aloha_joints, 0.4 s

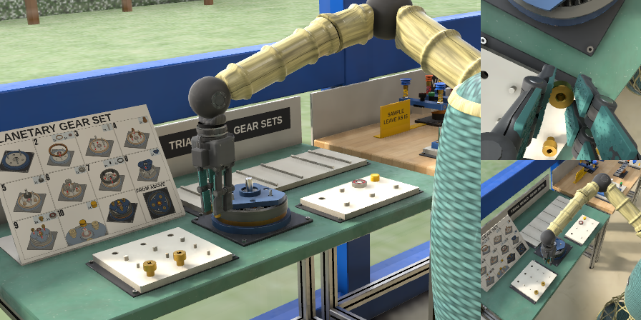R joints 118 26 64 104 -68 -73 -16, 700 -3 107, 0 0 -100, -100 9 0, 22. Torso joints 559. Camera -224 1076 615, 59 -75 -28, -79 -61 -6
[2.058, 0.460, 1.120, 1.823, -1.189, -1.268, -0.279, 0.20, 0.559]

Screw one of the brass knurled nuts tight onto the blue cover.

[2.057, 0.567, 1.139, 1.795, -1.205, -1.345, -0.671, 0.11, 0.560]
